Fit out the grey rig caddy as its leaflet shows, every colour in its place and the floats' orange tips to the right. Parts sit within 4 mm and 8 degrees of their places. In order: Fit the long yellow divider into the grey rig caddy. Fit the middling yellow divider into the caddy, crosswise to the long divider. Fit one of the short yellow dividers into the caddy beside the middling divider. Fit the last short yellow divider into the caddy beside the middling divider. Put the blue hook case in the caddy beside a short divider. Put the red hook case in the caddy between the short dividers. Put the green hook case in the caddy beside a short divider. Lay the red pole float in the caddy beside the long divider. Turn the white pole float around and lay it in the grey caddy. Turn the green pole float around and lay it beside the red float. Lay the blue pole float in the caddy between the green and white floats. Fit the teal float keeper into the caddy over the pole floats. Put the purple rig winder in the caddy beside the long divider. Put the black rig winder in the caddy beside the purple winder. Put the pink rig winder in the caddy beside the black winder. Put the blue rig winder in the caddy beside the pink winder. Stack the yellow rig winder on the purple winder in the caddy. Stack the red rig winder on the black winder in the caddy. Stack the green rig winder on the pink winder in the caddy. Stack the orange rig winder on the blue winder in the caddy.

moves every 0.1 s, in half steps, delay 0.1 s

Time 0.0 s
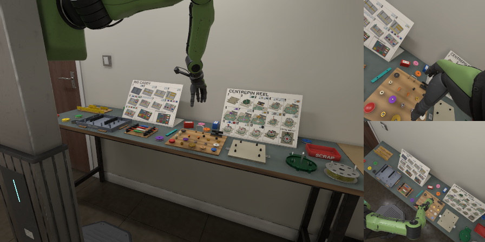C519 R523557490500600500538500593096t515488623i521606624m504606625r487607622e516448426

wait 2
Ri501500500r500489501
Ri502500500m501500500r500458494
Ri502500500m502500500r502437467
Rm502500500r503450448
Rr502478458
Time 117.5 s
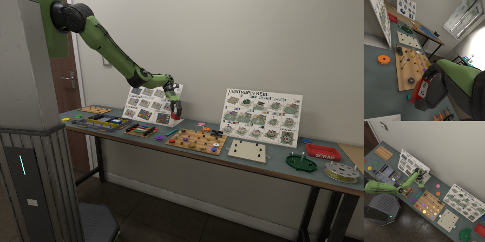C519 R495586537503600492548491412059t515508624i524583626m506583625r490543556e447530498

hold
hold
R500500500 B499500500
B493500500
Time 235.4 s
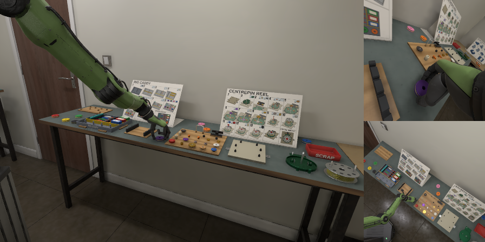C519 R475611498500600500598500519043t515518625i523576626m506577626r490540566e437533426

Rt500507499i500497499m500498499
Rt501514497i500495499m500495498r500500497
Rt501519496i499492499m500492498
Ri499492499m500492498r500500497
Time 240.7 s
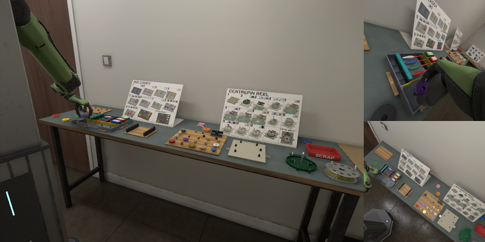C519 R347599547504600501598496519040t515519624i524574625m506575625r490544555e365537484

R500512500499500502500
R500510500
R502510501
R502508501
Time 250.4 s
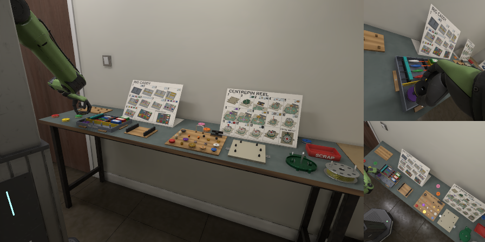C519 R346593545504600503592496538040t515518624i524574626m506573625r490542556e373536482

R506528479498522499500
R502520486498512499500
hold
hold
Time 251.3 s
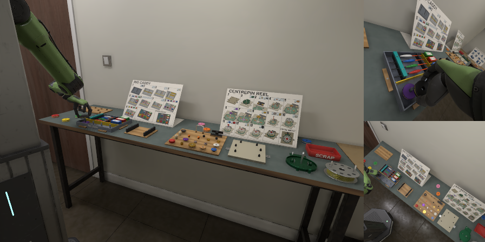C519 R349597542505600502597495524040t515518624i524574626m506573625r490542556e371538481

B500500462
B500500477
Rt502518497i499490498m500492498r500501500
R494498498
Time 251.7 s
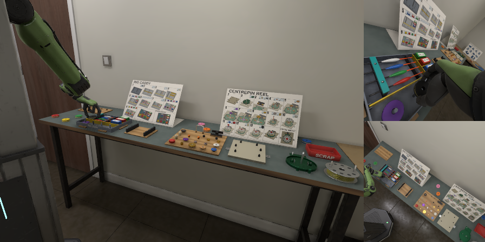C519 R363598541504600501599495515040t515518624i524574626m506573625r490542556e379538478

R496498499
hold
hold
hold
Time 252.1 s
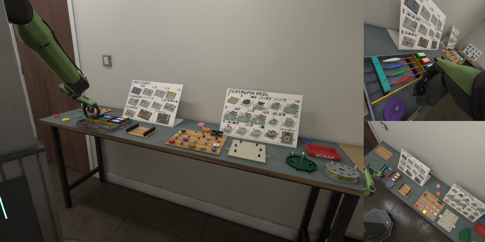C519 R362597541505600501599495516040t516518625i524574626m506573625r490543556e379538478

hold
R501510498
R502520499501500502500
R504522499
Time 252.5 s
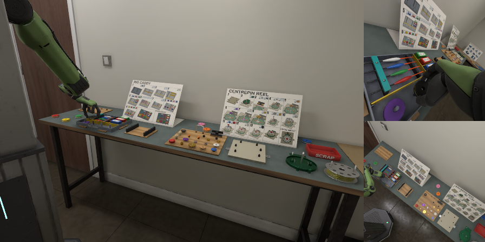C519 R362599540504600501599496516040t516518625i524574626m506573625r490543556e379538478

R502516501
R500512500499502502500
R498510499
R500508500
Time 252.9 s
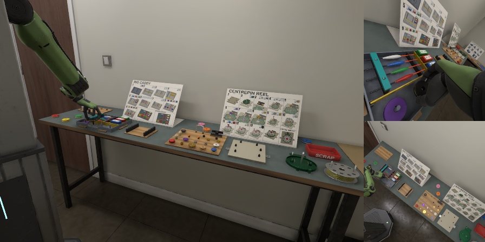C519 R363602541503600502599497515040t516518625i524574626m506573625r490543556e378538477

R501508498
R500506500
hold
R500500500
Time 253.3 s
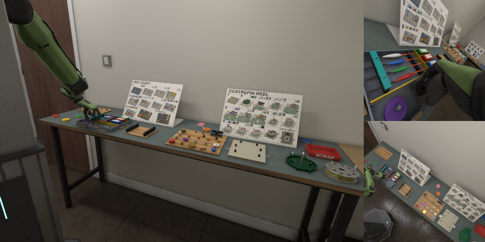C519 R363604541502600501599497515040t516518625i524574626m506573625r490543556e378539477

hold
R500502500
R500512500499500502500
R500522500
R501526498499502502500
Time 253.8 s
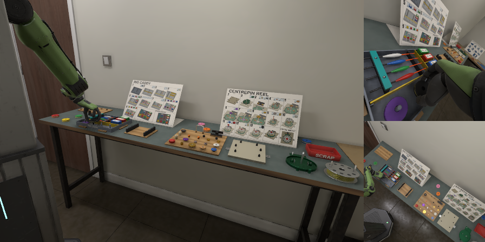C519 R363604541502600501599498515040t516518625i524574626m506573625r490543556e378539477

R500524500499502502500
R500518500499502502500
R500512500
R500506500
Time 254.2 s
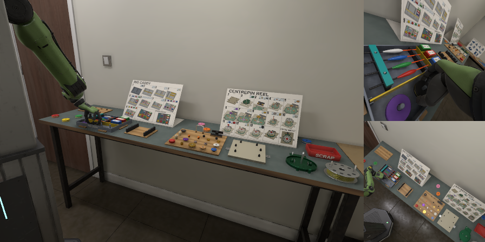C519 R363609540500600500599500514040t516518625i524574626m506573625r490543556e376539477

hold
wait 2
Rt501509499i499495499m500496499
Rt500501500i500499500m500499500
Rt500499500i500502500m500502500
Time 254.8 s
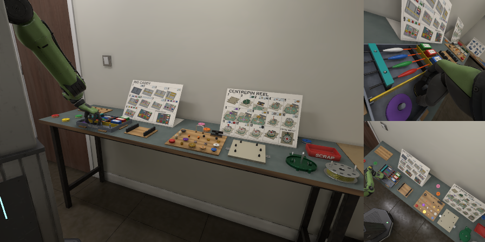C519 R363610540500600501599500513041t516517625i524574626m506573625r490543556e375539477

Rt500498500i500503500m500503500
Rt500497500i500504500m500504500
Rt500496500i500504500m500504500
Rt500498500r500499503
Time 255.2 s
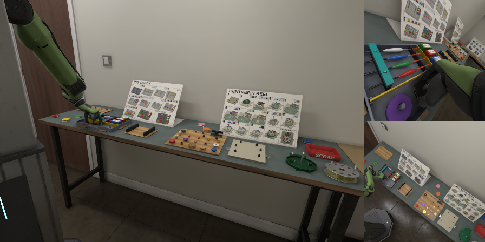C519 R363610541500600501599500513048t516514625i524578626m506577626r490543556e375539477

Rr500499505
R498492499t500501500r500499505
R498480499501498498500r500499505
R501458498501496496500r500499505
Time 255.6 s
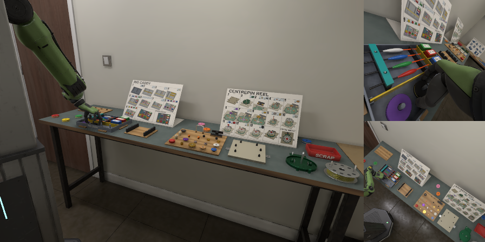C519 R363609541500600501599500514051t516513625i524580626m506579626r490542561e376539477

R502438494504496493500r500499504
R499432473504492493500t499496500i500504500m500505500
R494440442502486494500
R491456423499482498500
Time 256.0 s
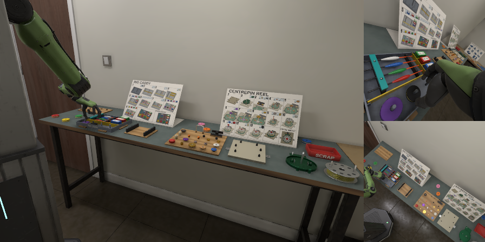C519 R363597537504600503598495518054t515512625i524582626m506582626r490540565e381538476

R491472423496484499500m500501500
R493488444496490501500
R495498474
hold
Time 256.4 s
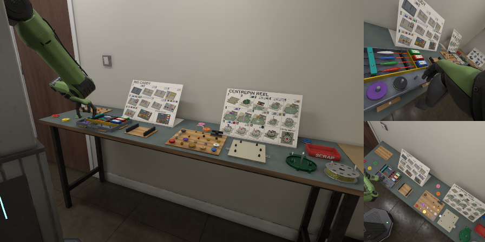C519 R362592524505600502596495528059t515510625i524583626m506584625r490540566e390539468

hold
hold
hold
hold
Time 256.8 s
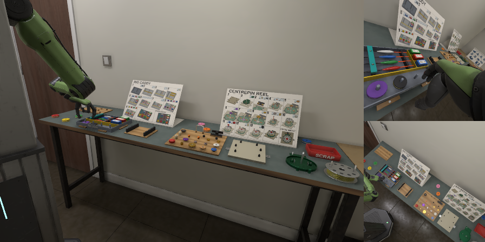C519 R362592524505600502596495527059t515510625i524583626m506584625r490540566e390539467

B497500505
R500500500 B491500513
R501498498500498500500 B483500523
B476499533
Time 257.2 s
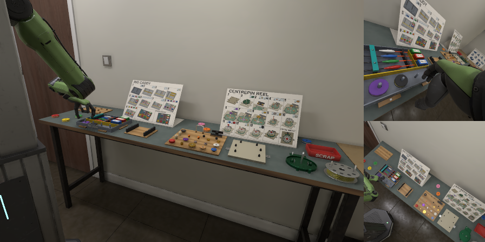C519 R360592523505600502595495529059t515510625i524583626m506584625r490540566e390539467

B470499542
R500500500 B464498551
B458498557
R498500499 B452497565
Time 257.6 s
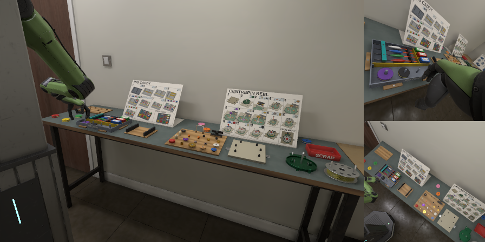C519 R353592516504600502591495542059t515510625i524583626m506584625r490540566e391539465

B448497570
B445496576
B442496580
R498500501 B439495584
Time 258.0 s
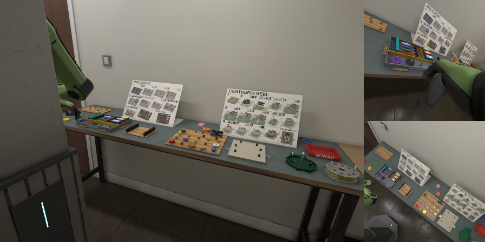C519 R345592503504600503580495560059t515510625i524583626m506584625r490540566e392539461

B437495585
B437495587
B437495586
B438495585
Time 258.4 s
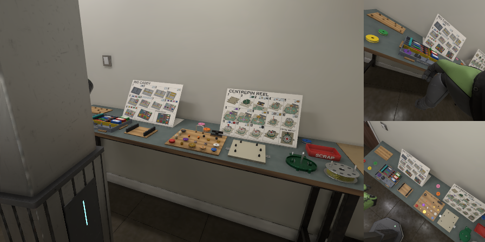C519 R338592485503600504563495577059t515510625i524583626m506584625r490540566e394539456

B439495582
B442495579
B445496575
B450496568
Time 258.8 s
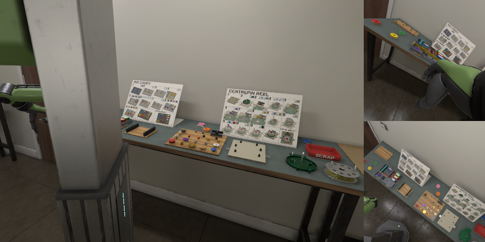C519 R336592468502600504543495590059t515510625i524583626m506584625r490540566e397539452

B454497562
B459497555
R500502500 B465497547
B471498539
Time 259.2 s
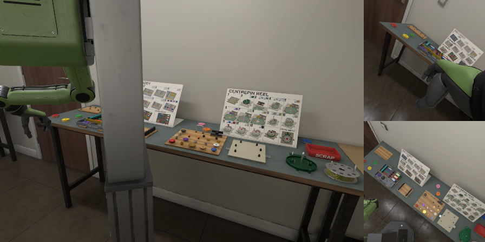C519 R338592455501600504527495596059t515510625i524583626m506584625r490540566e401539450

B478498528
B484499519
R498500501 B492499511
B495499502
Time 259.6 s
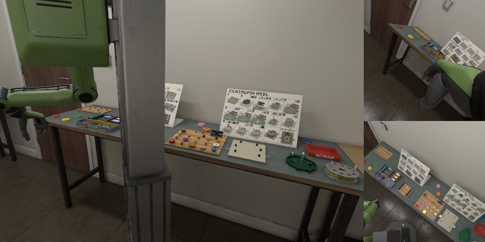C519 R340592449501600505519495598059t515510625i524583626m506584625r490540566e403539449

B492499495
R501502498 B483499487
B473499476
R508498502 B463500465
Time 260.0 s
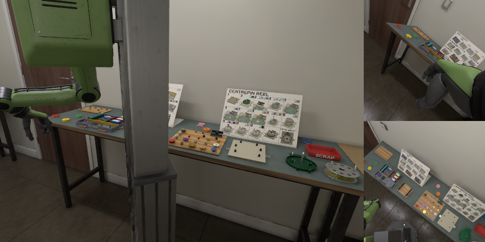C519 R344592452501600505520495598059t515510625i524583626m506584625r490540566e407539451

R507498504 B454501454
B447502447
B440503442
B435504438
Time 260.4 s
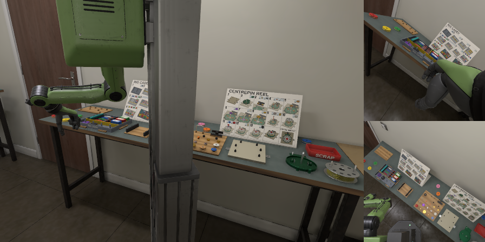C519 R372592470501600505531495595059t515510625i524583626m506584625r490540566e431539460

R502498499500502500500 B430505435
R504498499 B428506433
B425506434
B425506435
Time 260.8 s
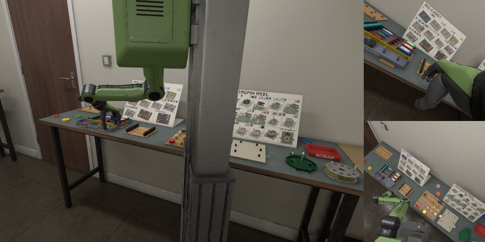C519 R418592491503600504548495588059t515510625i524583626m506584625r490540566e472539471

B426506438
B430506441
B433505446
B438504452
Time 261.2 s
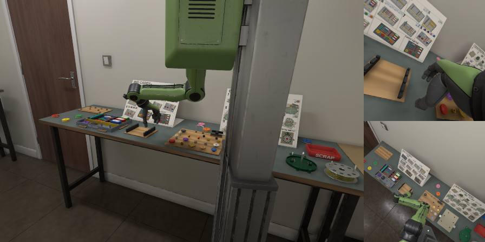C519 R469592503503600504563495578059t515510625i524583626m506584625r490540566e519539474

B444504457
B452503462
B460503469
R496500501 B469502478
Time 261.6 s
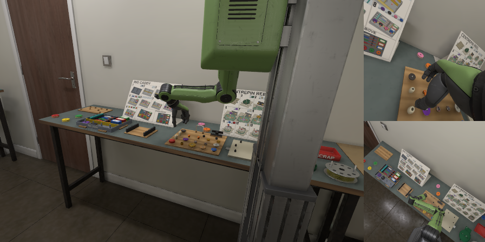C519 R506592506503600504572495569059t515510625i524583626m506584625r490540566e554539471

B478502485
R494500500500498500500 B488502494
B498502494
B508502485
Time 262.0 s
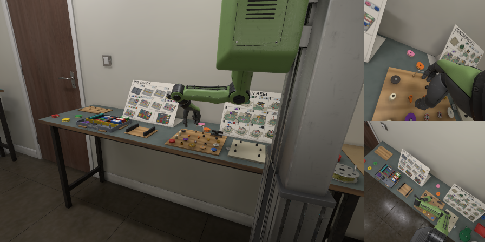C519 R518592506503600504574495567059t515510625i524583626m506584625r490540566e569539468

B516501467
B524500446
R502502501500502500500 B530499431
B534499421
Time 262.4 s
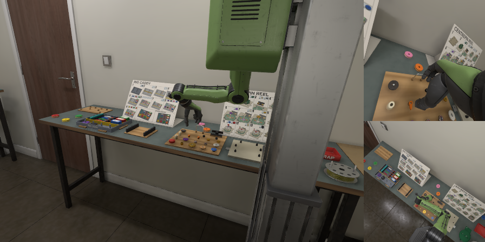C519 R522592511504600503579495561059t515510625i524583626m506584625r490540566e569539469

B536498415
R500500500 B537497413
B537497415
R502500501500500500500 B533498425
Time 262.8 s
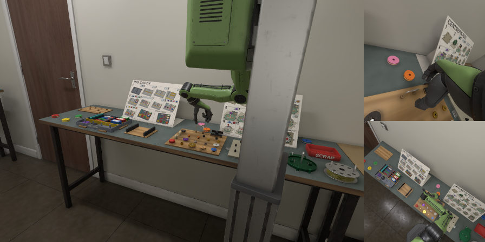C519 R537592521504600503590495542059t515510625i524583626m506584625r490540566e574539470

B528498437
R500498500 B521498451
B513499468
hold
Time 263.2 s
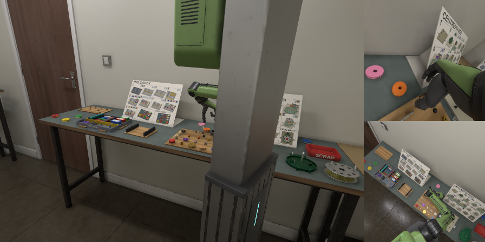C519 R549592526505600502596495528059t515510625i524583626m506584625r490540566e578539470

R498498499
R498498499
hold
hold
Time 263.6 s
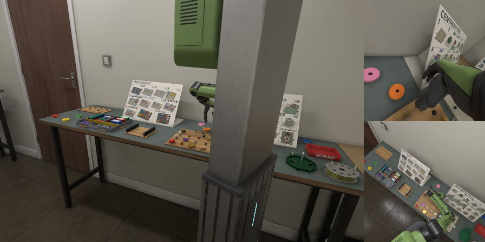C519 R551592526504600502596495527059t515510625i524583626m506584625r490540566e579539469

R500500500
hold
hold
R496504513499492502500
